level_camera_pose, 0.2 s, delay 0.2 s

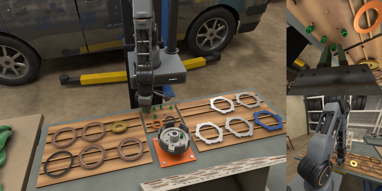R -14 644 674, 0 100 0, -18 0 -98, 21. Base. Camera 673, -3 64 77, 100 5 0
R496661418500600500482500402021 B500500500

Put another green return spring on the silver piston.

R496661418500600500482500402010
